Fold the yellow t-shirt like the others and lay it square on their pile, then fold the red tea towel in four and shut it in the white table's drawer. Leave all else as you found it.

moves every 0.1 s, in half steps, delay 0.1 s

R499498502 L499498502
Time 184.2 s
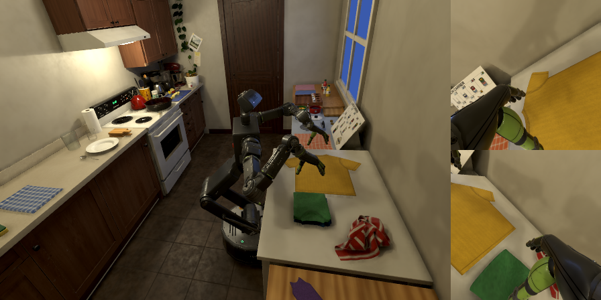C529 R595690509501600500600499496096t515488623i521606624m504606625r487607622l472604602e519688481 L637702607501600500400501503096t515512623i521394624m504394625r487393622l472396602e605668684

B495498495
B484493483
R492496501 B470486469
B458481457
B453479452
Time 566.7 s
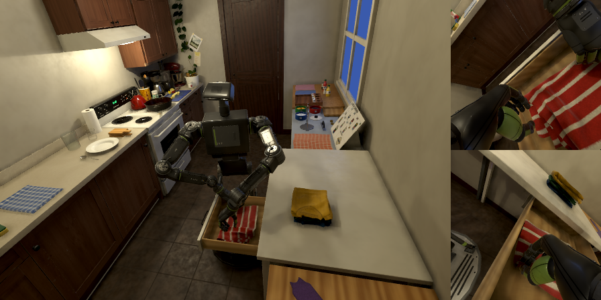C529 R489763538501600500596499473000t514542623i521557625m504557625r488551622l472553609e394685541 L488742476524596487594474477025t515473624i521433625m504432625r487433622l472431610e552664520

L521506491493502486500i500504500m500504500
L518504491493500486500t500499500i500501500m500501500e486488498
L512502495t500492498i500505499m500503499e488488498
Lt500498500i500502500m500503500e496498499
Lt500494498i500503499m500502499
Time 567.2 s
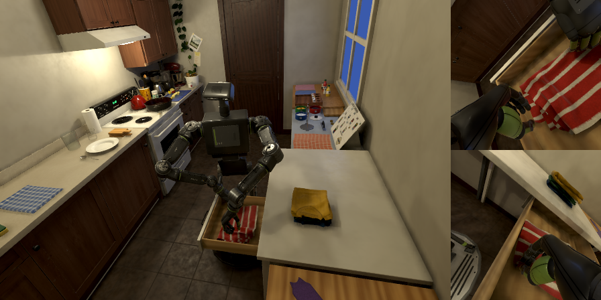C529 R489763538501600500596499473000t514542623i521557625m504557625r488551622l472553609e394685541 L493744473534592482590463478018t515469624i521437625m504435625r487438622l473435610e549661519

L500498503t501491497i500504498m500502499
Lt500502500i500499500m500501500
Li500498501m500500501
hold
L500496503
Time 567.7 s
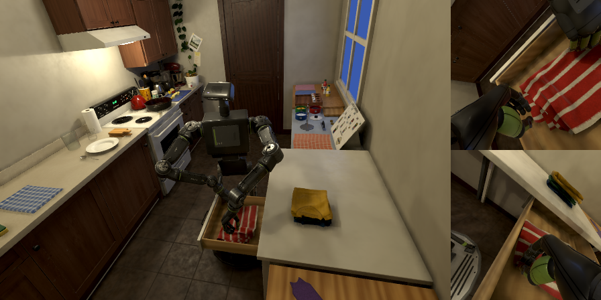C529 R489763538501600500596499473000t514542623i521557625m504557625r488551622l472553609e394685541 L493744473534592482590463478011t515465623i521439625m504439625r487438622l473435610e550661519

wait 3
Rt503514494i500489496m500495498r500501500l500501500
Rt502502498i500498498m500502499r500508500l499507501
Rt501488501i500508500m500509500r500512500l500514500
Rt500483502i500512500m500512500r500516500l501516500
Rt500481503i500513501
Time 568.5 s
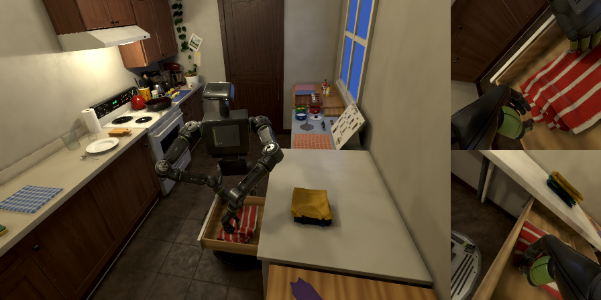C529 R489763538501600500596499473003t515540622i521558625m504559625r488558622l471559610e394685541 L493744473534592482590463478015t515468624i521438625m504438625r487438622l473435610e550661519

Rt500490501i500507500l501506500
Rt500497500i500502500
hold
R500488503
R499472502
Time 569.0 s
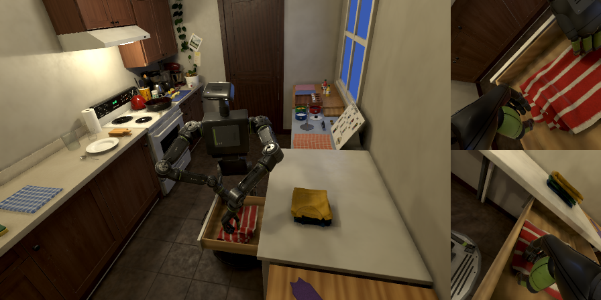C529 R489763538501600500596499473030t515524624i521569625m504569625r487569622l473571610e394685541 L493744473534592482590463478015t515468624i521438625m504438625r487438622l473435610e550661519

R500462500
R500462500
R500468500
R500476500
R501482498t500503500i500499500m500499500r500499500l500499500
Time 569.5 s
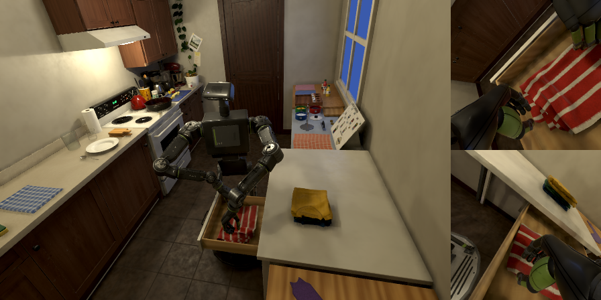C529 R488755538501600500596499473030t515524624i521569625m504569625r487569622l473571610e392680540 L493744473534592482590463478015t515468624i521438625m504438625r487438622l473435610e550661519

R504484495t501508499i500497500m500498500
R508486491500500497500t500503500i500499500m500499500r500497500l500498500
R512488486498500496500t501509498i500495499m500497499
R516490482498500493500t499500500i500499500m500499500r500497500l500497500
R519490477498500490500t500508498i500496499m500497499e509492492
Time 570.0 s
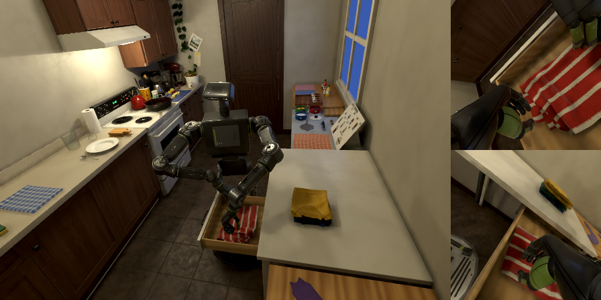C529 R490751535502600499596498473022t516530624i521567625m504568625r488567622l473569610e392677539 L493744473534592482590463478015t515468624i521438625m504438625r487438622l473435610e550661519

R522492471496500489500t499499501i500497500m500496500r500497500l500496500
R527496468496500489500t500502500i500498500m500499500
R530500465496500486500t500498502i500499501m500497501r500497500l500497500
R534502460495498485500t500499500i500501500m499500500
R538506456493498484500t501506498i500497499m500498499r500497500l500497500
